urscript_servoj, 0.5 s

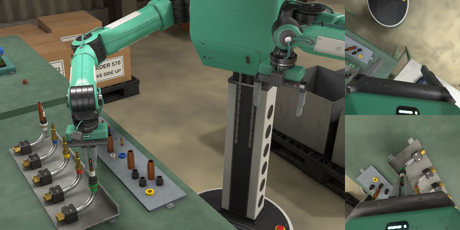R joints 76 22 -78 65 -105 90 3, 733 -150 166, 0 0 -100, 62 -78 0, 9. L joints 90 65 -76 131 99 -100 66, 426 283 330, 0 0 -100, 0 100 0, 110. Torso joints 738. Base. Camera 1501 606 884, -75 -47 -47, -52 85 -1
servoj([1.3219, 0.3882, -1.3559, 1.1393, -1.8294, 1.5718, 0.0555]) # right
rq_move(235) # right
servoj([1.5680, 1.1392, -1.3318, 2.2798, 1.7224, -1.7504, 1.1551]) # left
rq_move(0) # left
set_torso([0.738])
set_base([0.000, 0.000, 0.0000])

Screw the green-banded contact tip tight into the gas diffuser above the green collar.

servoj([1.2760, 0.3845, -1.2685, 1.1504, -1.9011, 1.6176, 1.0935]) # right
rq_move(255) # right
servoj([1.5691, 1.1395, -1.3312, 2.2819, 1.7235, -1.7509, 1.1571]) # left
set_base([0.000, 0.000, 0.0003])
